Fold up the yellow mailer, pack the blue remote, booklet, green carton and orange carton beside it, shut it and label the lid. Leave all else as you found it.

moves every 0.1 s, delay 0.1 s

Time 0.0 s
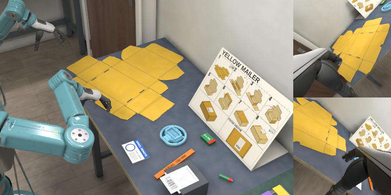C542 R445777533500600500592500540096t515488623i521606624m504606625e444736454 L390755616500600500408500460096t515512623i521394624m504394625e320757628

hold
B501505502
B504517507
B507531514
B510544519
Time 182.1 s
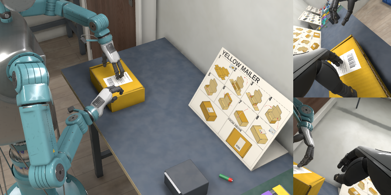C542 R467772553551548571548415523018t515531625i521563625m504563625e420758442 L454779602494599513433486573083t515502625i521405625m504404626e386726657

R500500500 L478508489
L492516496
L500512500
hold
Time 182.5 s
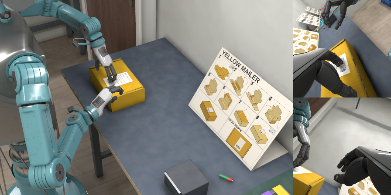C542 R467772553551548571548415523018t515531625i521563625m504563625e420758442 L450782600495599513433487573082t515502625i521405625m504406625e383728658

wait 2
Li501500500
R500500500 Lm500497500
R500500499
R499500499
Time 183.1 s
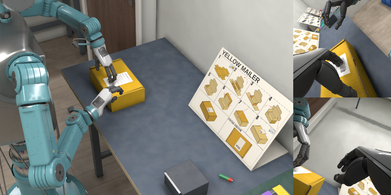C542 R467772553551548571548415523018t515531625i521563625m504563625e420758442 L450782600495599512433488573082t515502625i521404625m505406625e382728658

Li500501501m499497501
R500500500
hold
Lm499496500
R504493493t500494500i500506500m500506500 L500497501e504494501
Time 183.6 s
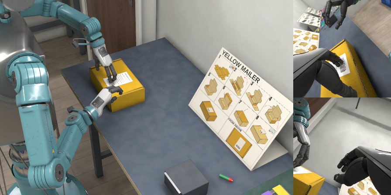C542 R466772552551548571547415523018t515531625i521563625m504563625e420758442 L450782600495599512433488573082t515502625i521405626m504406625e382728658

R511479480t500489500i500511500m500511500 L500482501
R511476479t500484500i500516500m500515500 L498472507500497500500m500499501
R505487489t500482500i500517500m500516500 L493473520497491498500i500500499m501502500
R501497498t500482500i500518500m500518500 L490477531495486497500
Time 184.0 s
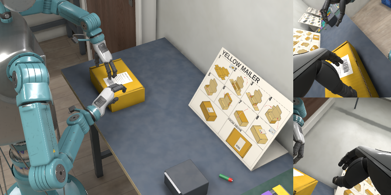C542 R470765546551548571548415523043t515518625i521576625m504576625e423751435 L449774602495599512430488571083t515502625i521405626m504402626e379723662

Rt500484500i500515500m500516500 L490479534494484497500
L490479532495484497500m500501500
L490479532495485497500
L492484525496488497500
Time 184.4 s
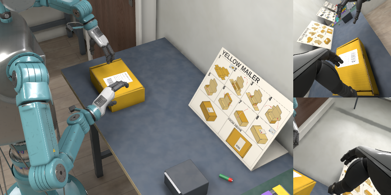C542 R470765546551548571548415523079t515500625i522594625m504594625e423751435 L445765616498600503415497553082t515502625i521405625m504404625e364718668

L496493512
L499499503
L500500500500500500500
L500500500
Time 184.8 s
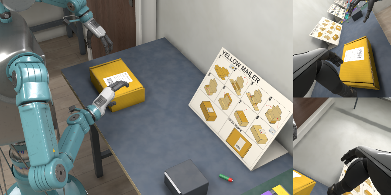C542 R470765546551548571548415523080t515499625i522594625m504594625e423751435 L443762621500600500411500546082t515502625i521405625m504405625e360717669

hold
hold
hold
hold
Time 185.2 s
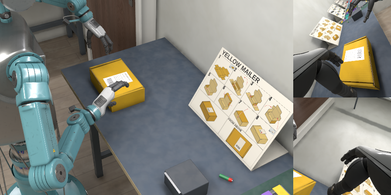C542 R470765546551548571548415523080t515499625i522594625m504594625e423751435 L443762621500600500411500546082t515502625i521405625m504405625e360717669

hold
hold
hold
hold
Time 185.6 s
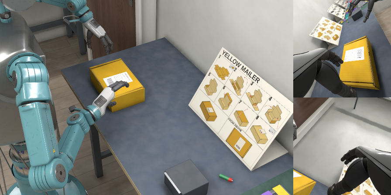C542 R470765546551548571548415523080t515499625i522594625m504594625e423751435 L443762621500600500411500546082t515502625i521405625m504405625e360717669

hold
hold
hold
hold
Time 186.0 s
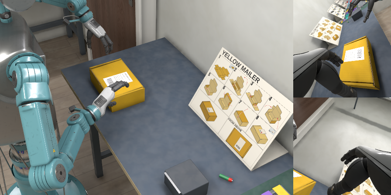C542 R470765546551548571548415523080t515499625i522594625m504594625e423751435 L443762621500600500411500546082t515502625i521405625m504405625e360717669

done
